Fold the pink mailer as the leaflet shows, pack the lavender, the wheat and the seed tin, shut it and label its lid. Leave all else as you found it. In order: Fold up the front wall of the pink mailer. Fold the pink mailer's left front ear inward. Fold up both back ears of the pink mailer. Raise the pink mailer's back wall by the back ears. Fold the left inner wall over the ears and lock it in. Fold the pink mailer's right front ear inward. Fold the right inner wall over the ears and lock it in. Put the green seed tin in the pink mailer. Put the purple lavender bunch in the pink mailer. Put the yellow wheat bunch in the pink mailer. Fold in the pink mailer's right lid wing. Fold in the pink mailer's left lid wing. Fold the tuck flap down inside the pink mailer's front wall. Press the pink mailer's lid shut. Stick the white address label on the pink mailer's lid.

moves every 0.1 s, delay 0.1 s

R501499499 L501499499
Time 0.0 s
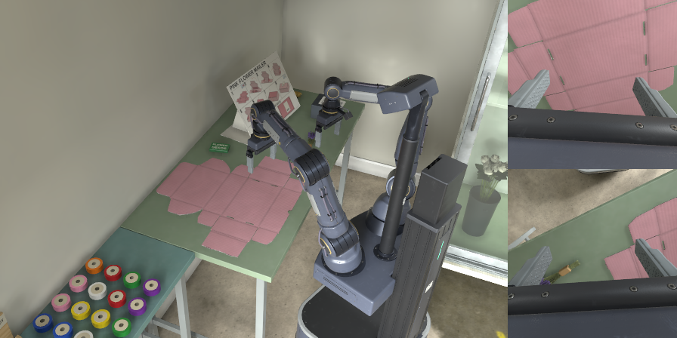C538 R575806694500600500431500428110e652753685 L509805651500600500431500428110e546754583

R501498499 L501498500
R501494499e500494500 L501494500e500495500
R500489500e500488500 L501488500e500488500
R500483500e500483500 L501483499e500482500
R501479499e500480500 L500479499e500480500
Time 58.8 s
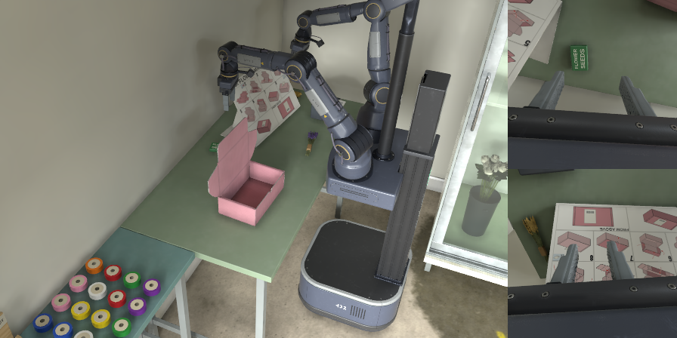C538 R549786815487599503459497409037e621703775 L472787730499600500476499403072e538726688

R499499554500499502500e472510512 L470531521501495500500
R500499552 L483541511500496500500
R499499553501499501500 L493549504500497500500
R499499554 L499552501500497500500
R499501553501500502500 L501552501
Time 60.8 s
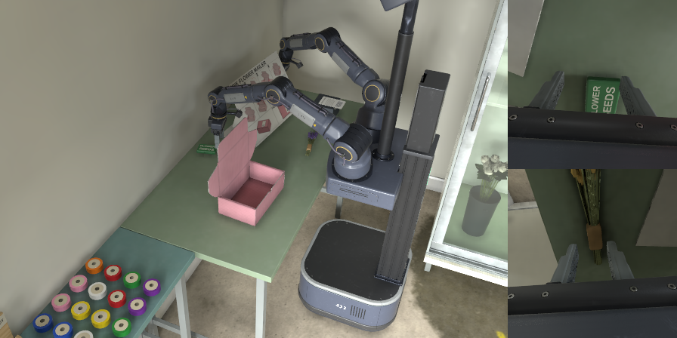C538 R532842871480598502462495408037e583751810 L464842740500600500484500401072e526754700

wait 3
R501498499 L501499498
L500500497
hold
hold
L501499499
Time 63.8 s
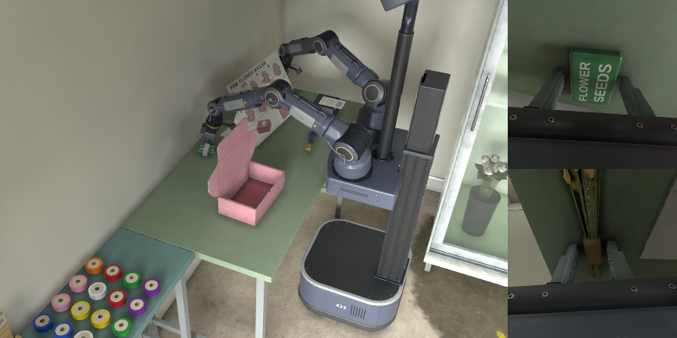C538 R531850870480598502463495407037e582755811 L450850737476597504486500401072e524757700

R500499498500500500497 L501499499500500500497
hold
R500499498500500500497 L501499499500500500497
hold
R500499499500500500497 L500500499500500500497
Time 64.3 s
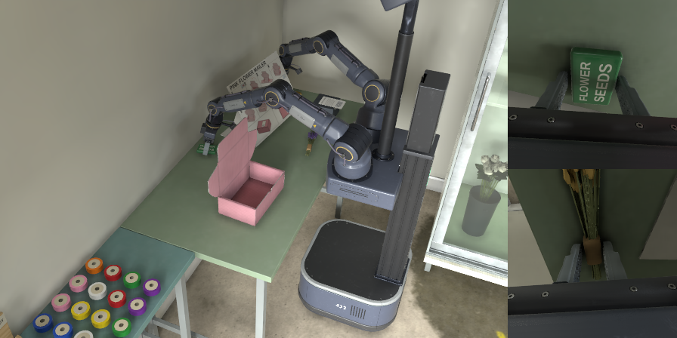C538 R531850870481598502463495407027e581755810 L450850737476597503486500401062e524757700

hold
R501499499500500500497 L501499498500500500497
hold
R501498499500500500497 L501499499500500500497
hold
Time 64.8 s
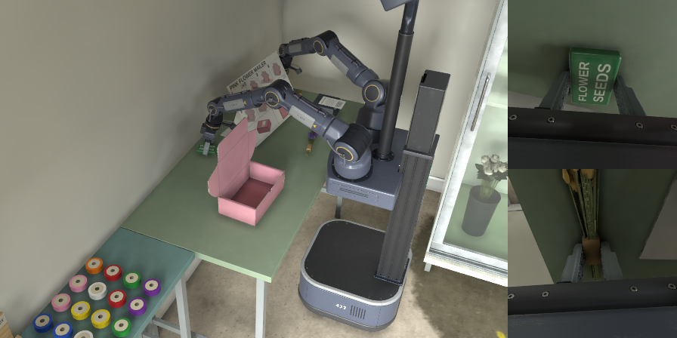C538 R531850870481598502463495407021e581755810 L450850737476597503486500401056e524757700

R500499499500500501497
hold
hold
R501497499 L501498499
R501491499 L501492499
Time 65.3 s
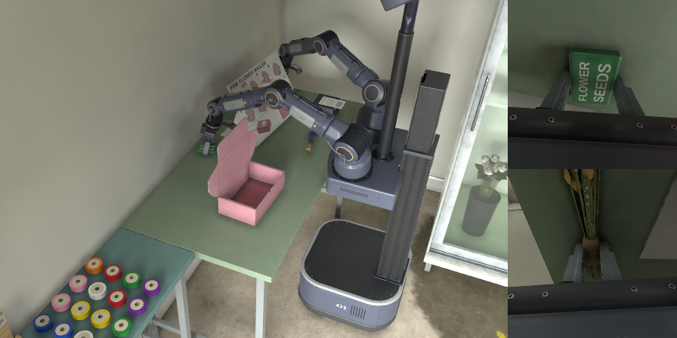C538 R531850870480598502463494407018e582755811 L450850737476597503486500401055e524757700

R501483499 L500484499
R502478501 L500478499
R503478503 L501478499
R502485503 L501486499
hold
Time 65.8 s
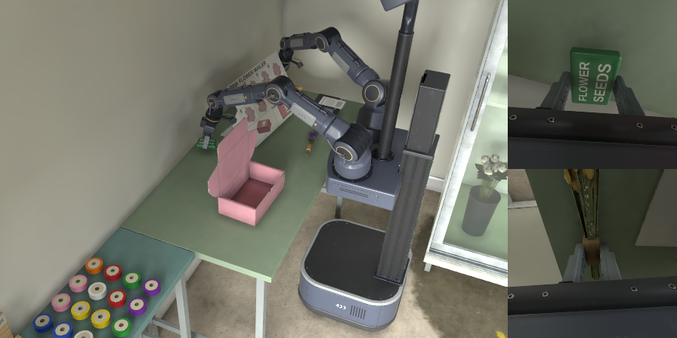C538 R532841871480598502463494407018e583751810 L450841737476597503486500401055e526753699

hold
hold
R508480507 L511479493500501500500e510479498
R517461513500499500500 L521458487
R527455505501498500500 L526450483501502501500
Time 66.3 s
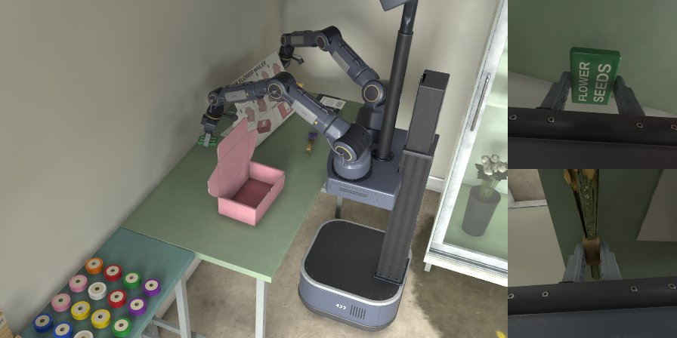C538 R534835874480598502463494407018e585750810 L452835736476597503485500401055e528748698

R532462492500496500500 L527455481500503500500
R537469481500493500500 L527455479500503500500
R539478473500489499500 L528457480500503499500
R539484467500486499500e526463482 L531458482500503499500
R539487463500484500500e528466481 L535460483499503500500
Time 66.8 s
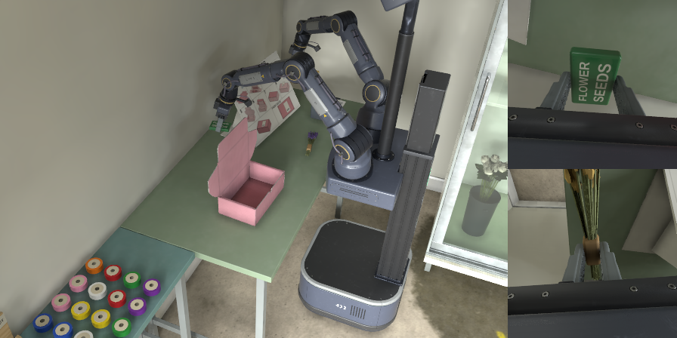C538 R553819866480598499477495403018e598730805 L467811726476597505480500402055e541723687

R533490460500483500500 L540467485499503500500
R527492456500483499500 L545473487500503499500
R519493450500483499500 L550480491500503499500
R512495448499484500500 L551487493500503500500
R505496447499484500500 L553490495500503500500
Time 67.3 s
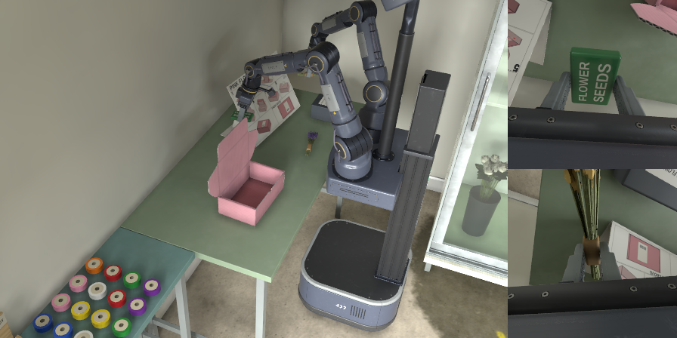C538 R568814842481598494508495400018e614713794 L492795720476597506474500403055e560707673

R501497448500484500500 L553492495500503500500
R500498447500484499500 L552495490499503499500
R500498445500484499500 L549498482499504499500
R500498446500485500500 L532506468500504500500
R500498451499486500500 L514514457500504500500
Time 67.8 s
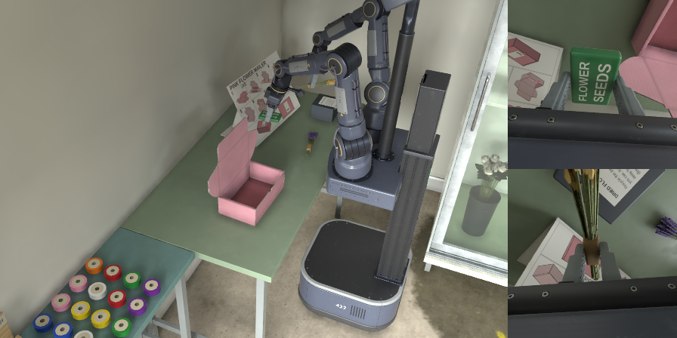C538 R569813813484598489538495408018e625706784 L519793714477597508468500405055e575700657

R500498469499491500500 L499519451500504499500
L489521451500503499500
L486521451500503500500
R501500500 L485520452500503500500
L485521452500503500500
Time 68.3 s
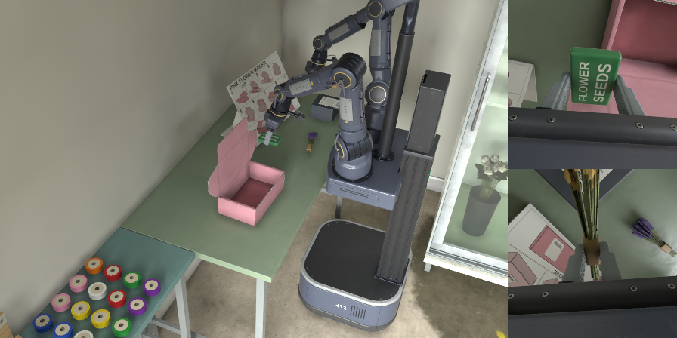C538 R568813803486598486548494412018e629705781 L516804688478597510461500408055e577701641

L485521452499503500500
L485521452499503500500
L485522453500502501500
L485526455500503501500
L485530460
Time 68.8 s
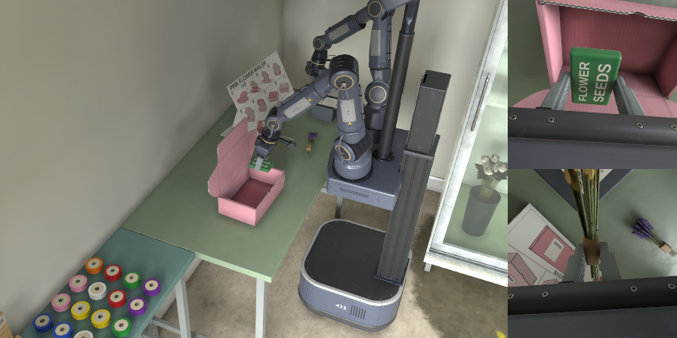C538 R568813803486598486547494412018e629705781 L506818659478597511456501410055e570703640

L486539476499502500500
L489548491
L494554499
L498550500
L500535501
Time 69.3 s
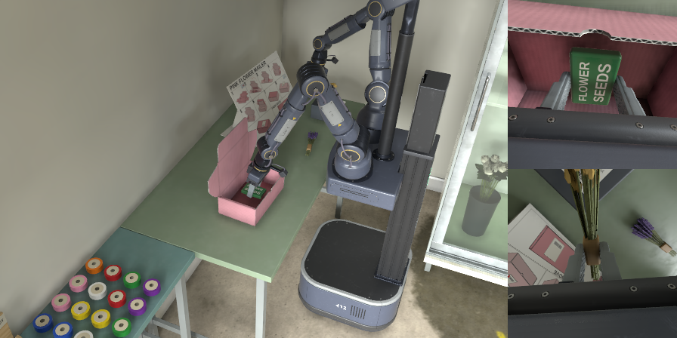C538 R568813803486598486547494412018e629705781 L501842653479597511455500411055e549712643

L501518501500500501512
R501499500 L501506501
hold
hold
L501499500
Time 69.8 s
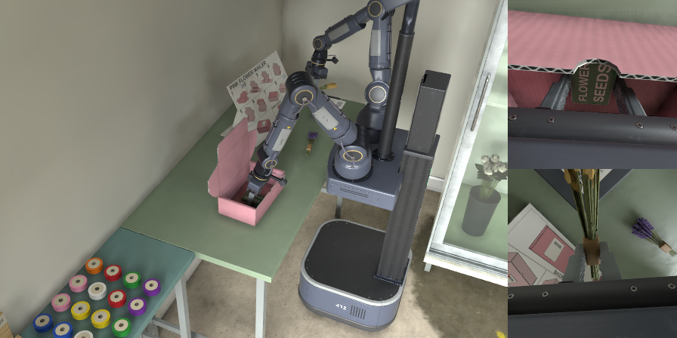C538 R568813803486598486547494412018e629705781 L501849653478597511455500411067e540719642

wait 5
R501500500
hold
R501500500
hold
hold
L502476500
L504453500500501500497
L508445502500502500500
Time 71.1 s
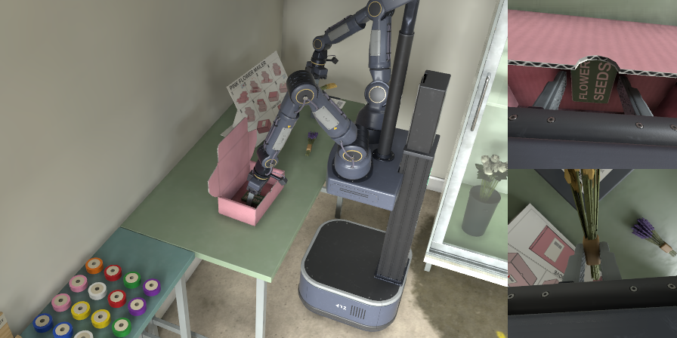C538 R568813803486598486547494412018e628705781 L501845653478597511455500411067e543716642

L512451507500504499500
L519461519499509498500
L526473531498514497500
L529483539498517497497
L531489543497519498500
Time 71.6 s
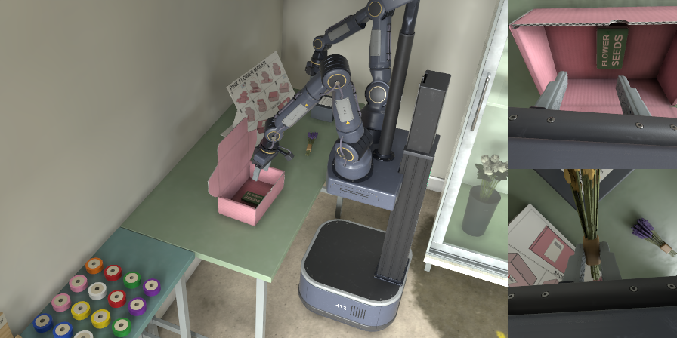C538 R568813803486598486547494412018e628705781 L509822662482598512443500418064e568703642

L532493543497519498497
L532496544498519498500
L532498545497519498497e501497517
L531499544497518498500e499497523
L532500543498518498497
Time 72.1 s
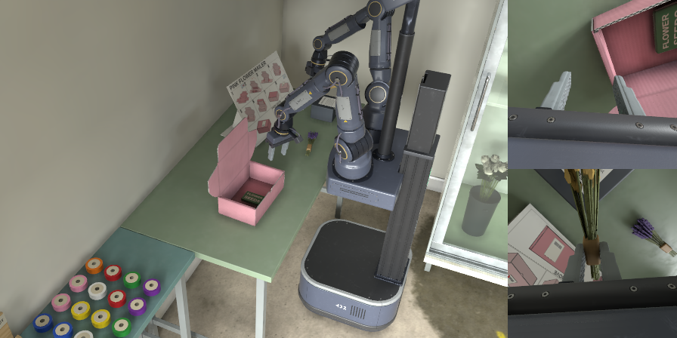C538 R568813803486598486547494412018e628705781 L526818686490599511418498443055e572702646

L531500543498519498500
L531500543497519498497
L531500544497519498500
L531503544498519498497
L531506543498518498500
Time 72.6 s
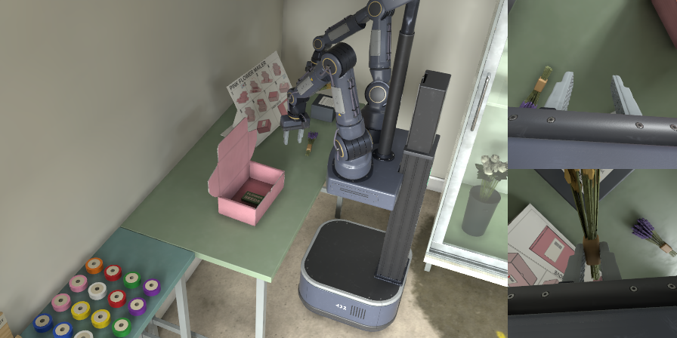C538 R568813803486598486547494412018e628705781 L543818710496600507403498476049e571701661

L530511542497519499497
L529517541497519500500
L527524537497518500497
L524530532498516500500e502518549
L516538522499511500500e500522547
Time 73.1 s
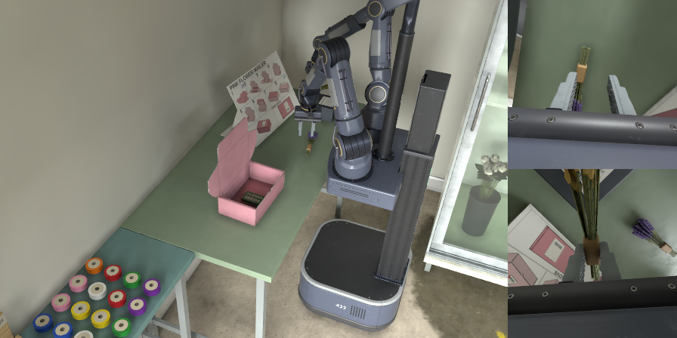C538 R568813803486598486547494412018e628705781 L559827733500600501401499512040e570706685

L509542512500507500500e497524542
L504528504
L501509500
L500500499
L500499499500500500500
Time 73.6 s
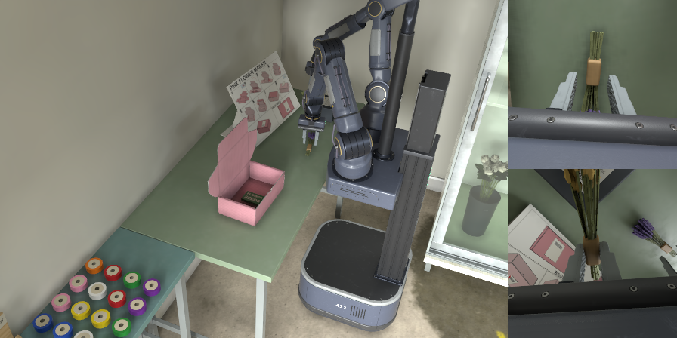C538 R568813803486598486547494412018e628704781 L564842740500600500403500524040e570715703

hold
L500501499
L500509500500499500500
L500518501
L500518501500499500500
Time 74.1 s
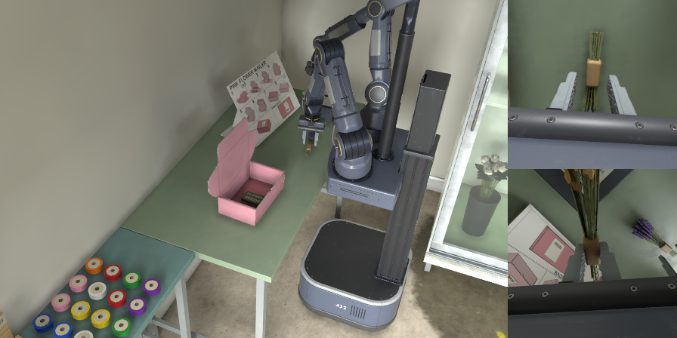C538 R568813803486598486547494412018e628705781 L564845741500600500403500523040e569718706

L500513499
L500506499
hold
hold
L501499499501500500497
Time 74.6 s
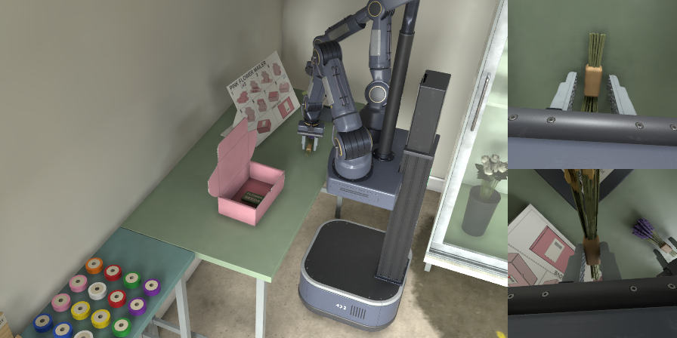C538 R568813803486598486547494412018e628705781 L563850741500600499403500522040e569720709

hold
L500500499500500500500
L500500499
L500499499500500500497
hold
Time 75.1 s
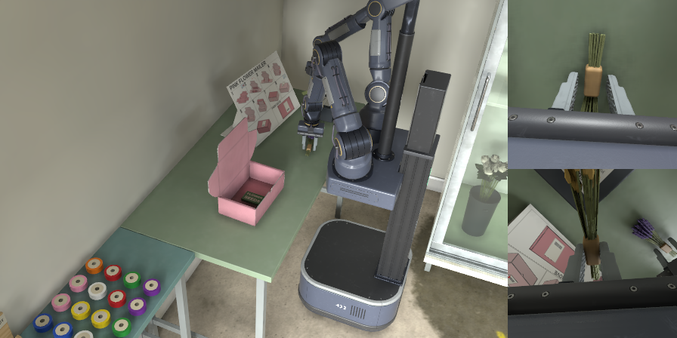C538 R568813803486598486547494412018e628705781 L563850741500600500403500522034e569720709

L501499499500500500497
L501500499
L501500499500500500497
hold
L500499499500500500497
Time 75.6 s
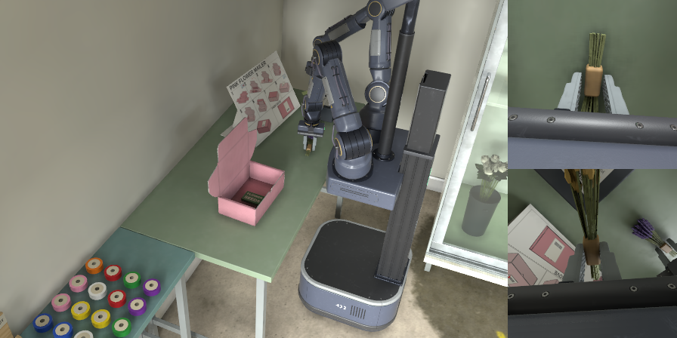C538 R568813803486598486547494412018e628705781 L564850741500600500403500522028e569720709

hold
L500499499500500500497
hold
L500500499501500500497
hold
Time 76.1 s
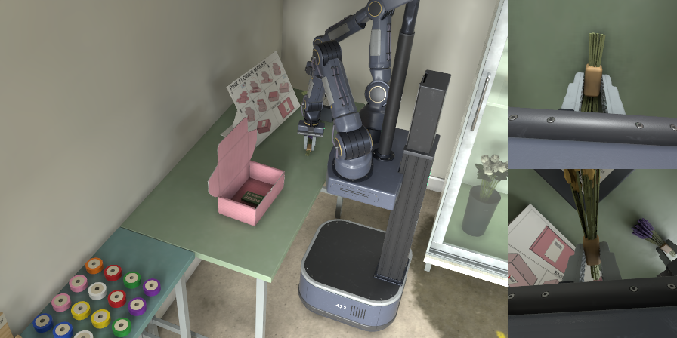C538 R568813803486598486547494412018e628705781 L563850741500600500403500522019e568720709

L501500499500500500497
hold
L501498499
L500489499
L500478499
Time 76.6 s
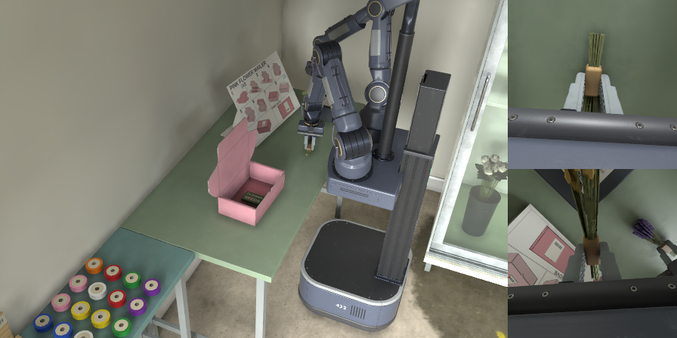C538 R568813803486598486547494412018e628705781 L563848741500600500403500522018e569719707

L501464499
L501454499
L500449499
L500454498
L500471499
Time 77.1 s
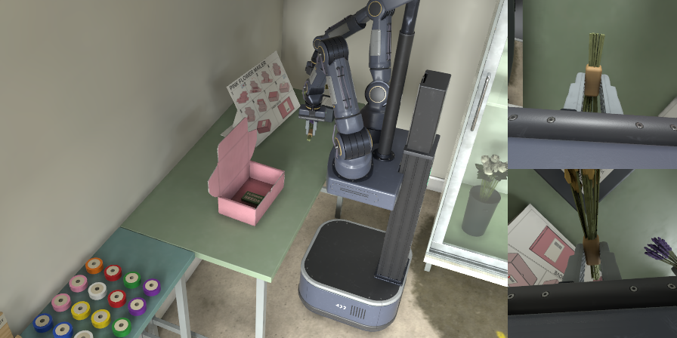C538 R568813803486598486547494412018e628705781 L563827741500600500403500522018e571709693

L501491499
hold
L500500499
hold
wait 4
B499503500
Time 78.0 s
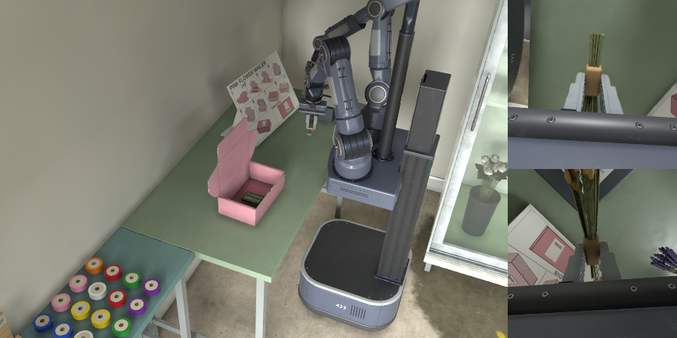C538 R568813803486598486547494412018e628705781 L563823741500600500403500522018e572707688

B496510499
L500500497 B491521498
B486532497
B483541497
B480548496
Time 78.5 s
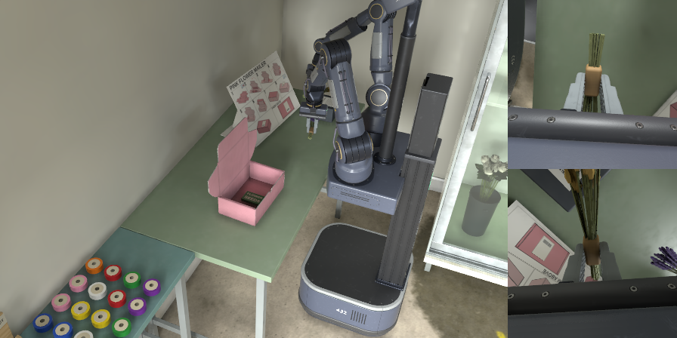C538 R569813794485598486547494412018e629704772 L564823732500600500403500523018e572707679

B477554495
B476558495
L501499499 B475559495
B475559495
B476556496
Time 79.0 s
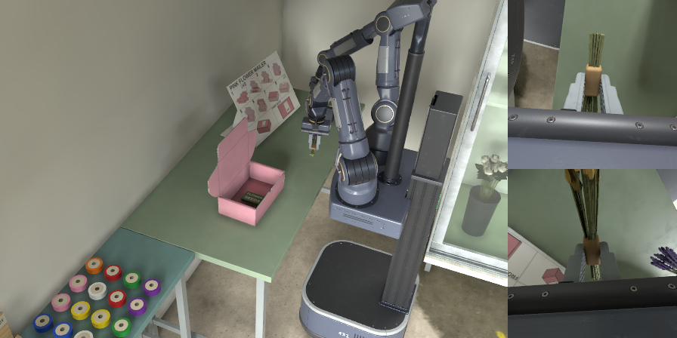C538 R570813759485598486545494411018e630705733 L563823697500600500403500525018e571707641

B479549496
B482543496
B486533497
B490525498
B494514499
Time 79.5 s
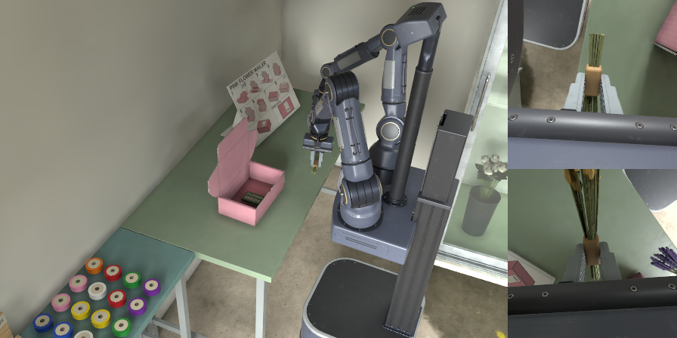C538 R570813735485598487544495410018e629705712 L563823674500600500403500526018e570707621

hold
hold
hold
hold
hold
